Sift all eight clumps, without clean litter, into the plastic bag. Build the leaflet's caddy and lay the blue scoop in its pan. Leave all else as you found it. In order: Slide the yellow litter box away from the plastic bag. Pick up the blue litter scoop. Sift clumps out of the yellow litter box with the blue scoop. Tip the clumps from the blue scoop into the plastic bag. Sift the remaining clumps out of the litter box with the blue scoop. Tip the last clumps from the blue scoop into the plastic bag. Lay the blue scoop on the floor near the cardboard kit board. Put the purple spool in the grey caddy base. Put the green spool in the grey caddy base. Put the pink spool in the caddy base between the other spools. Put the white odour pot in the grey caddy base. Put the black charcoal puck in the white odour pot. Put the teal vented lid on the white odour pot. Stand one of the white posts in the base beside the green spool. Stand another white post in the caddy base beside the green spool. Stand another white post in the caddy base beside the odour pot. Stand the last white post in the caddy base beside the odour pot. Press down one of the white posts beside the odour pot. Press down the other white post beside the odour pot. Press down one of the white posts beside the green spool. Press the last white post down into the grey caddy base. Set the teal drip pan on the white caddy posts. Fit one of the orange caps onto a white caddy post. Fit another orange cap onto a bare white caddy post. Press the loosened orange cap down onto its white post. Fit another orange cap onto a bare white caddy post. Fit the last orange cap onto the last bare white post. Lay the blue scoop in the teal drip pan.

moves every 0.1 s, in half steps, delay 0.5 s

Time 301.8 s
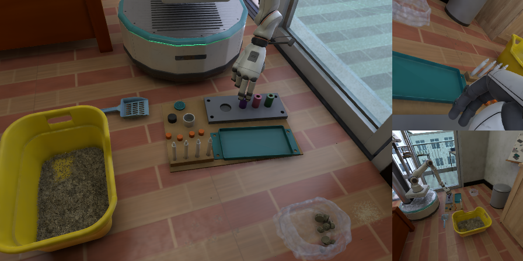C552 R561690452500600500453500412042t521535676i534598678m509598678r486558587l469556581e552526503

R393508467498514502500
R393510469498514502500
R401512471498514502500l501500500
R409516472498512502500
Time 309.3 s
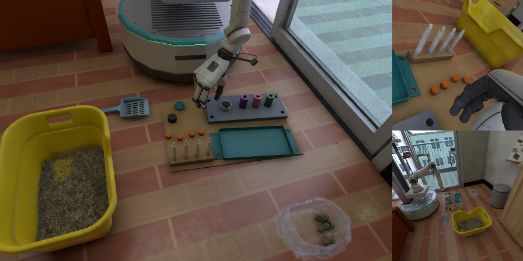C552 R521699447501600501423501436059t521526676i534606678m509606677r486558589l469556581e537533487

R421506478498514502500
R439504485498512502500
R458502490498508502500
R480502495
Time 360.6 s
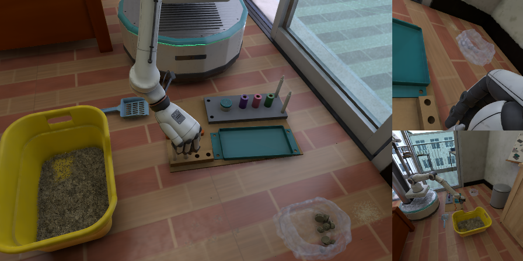C552 R498693385500600500583500445006t521550676i534579678m509575677r486557590l470556580e480554469

R500458502t502509497i498492497r499501496l500501497
R504434510500498500500t502510497i498491497m500497499l500501497
R509424524500494500500t502511497r499501497
R519446555500488500500t503512497i498491497r500502498l500501499
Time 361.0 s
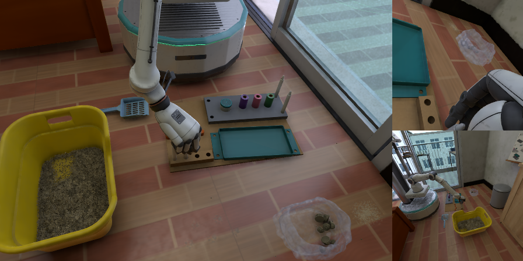C552 R498693385500600500583500445005t521551676i534579678m509575676r486557585l470557577e480554469

R530478588502484500500t503513497i498490497m499497499
R533500600502482498500r500502499
R535502600502480498500r499502499
R535502604502480500500
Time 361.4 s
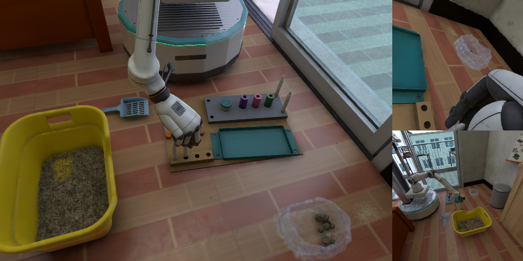C552 R498680387500600499584500446005t521551676i534579679m509575677r486558581l469559573e480542472

R535502602502480500500
R535502602502480498500i497488495
R535502602502480498500
R535502602502480500500
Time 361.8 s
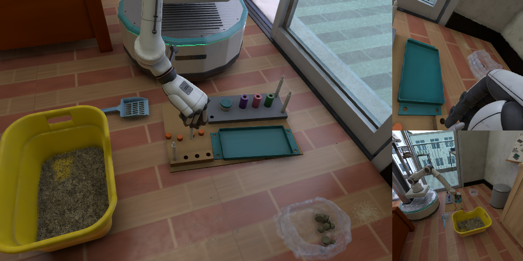C552 R504678404500600499590500456004t521552676i535579679m508574677r486560579l469560572e482532475

R535502600504480500500
R535504602504480498500
R533502600502480498500m500499500
R531506596502482500500
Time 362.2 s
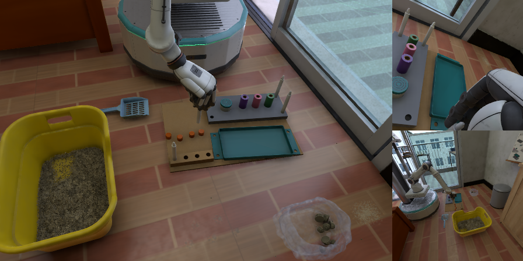C552 R513678428500600498596500471003t520552676i535579679m508574676r485561579l469560572e485522480

R528510581502484500500
R517522553502488498500
R507528522
R502520506
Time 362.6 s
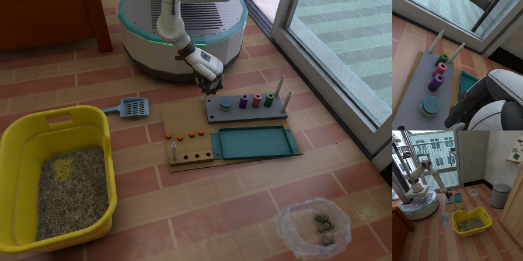C552 R519679447500600499599500484003t520552676i535579679m508574676r485561579l469560572e488518483

hold
hold
R500498500
Rt504512496i497488496
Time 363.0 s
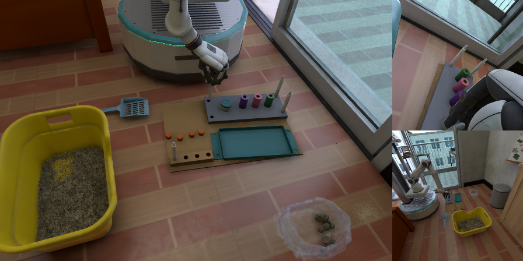C552 R524683462500600499600500494003t520552676i535579679m508574677r485561579l469560572e492517483

hold
hold
R498500500m501500500
hold
hold
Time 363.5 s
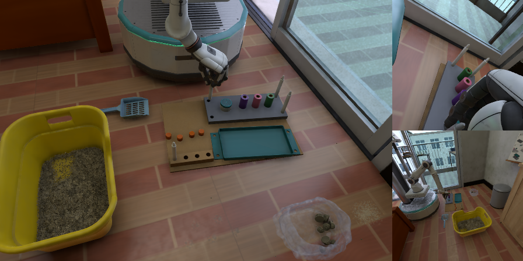C552 R524684462500600500600500494003t520552676i535579679m508574677r485561579l469560572e492520481

hold
R496504498500500498500
R494508498500500496500t505512496i496487495
R494510498502500494500
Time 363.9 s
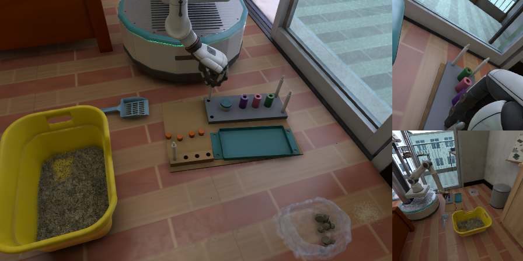C552 R524685462500600500600500494003t521552676i535579679m509574677r485561579l469560572e492520481

R494510498502500494500
R496506498
hold
hold
